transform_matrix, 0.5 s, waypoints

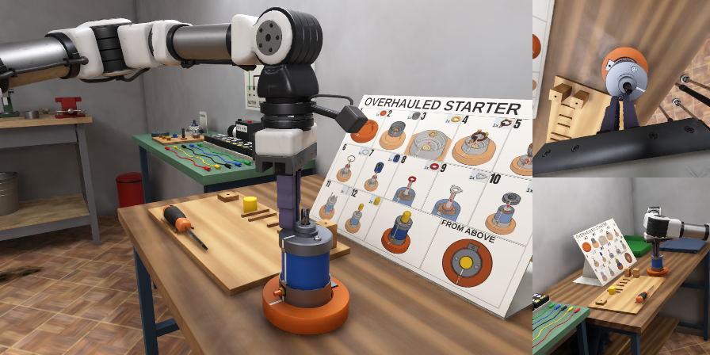R 614 -292 122, 0 -1 -100, -95 -31 0, 8. Camera 241 -568 298, 74 63 -25, 64 -77 -2
matrix: 0.314 -0.950 0.003 0.614 -0.949 -0.314 -0.009 -0.292 0.009 -0.001 -1.000 0.122; gripper: 0.008

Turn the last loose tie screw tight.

matrix: -0.583 -0.812 0.001 0.620 -0.812 0.583 -0.010 -0.293 0.007 -0.006 -1.000 0.122; gripper: 0.000
